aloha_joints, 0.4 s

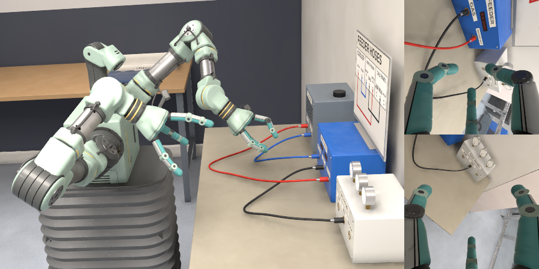R joints 40 104 19 140 -103 97 -88, 324 -352 350, 78 7 -62, 27 -93 23, 142, tips 0 -82 147, 71 41 147, -71 41 147. L joints 133 14 -125 122 75 -64 -32, 542 9 197, 74 -18 -64, 67 19 72, 55, tips 0 36 147, 30 -18 146, -31 -18 146. Torso joints 296. Base. Camera 443 -1643 880, -6 93 -36, 100 4 -6
[2.323, 0.246, -2.186, 2.137, 1.301, -1.113, -0.551, 0.39, 0.000, 0.036, 0.147, 0.030, -0.018, 0.146, -0.031, -0.018, 0.146, 0.691, 1.809, 0.330, 2.436, -1.800, 1.694, -1.531, 1.00, 0.000, -0.082, 0.147, 0.071, 0.041, 0.147, -0.071, 0.041, 0.147, 0.296, 0.000, 0.000, 0.000]

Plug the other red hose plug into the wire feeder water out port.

done
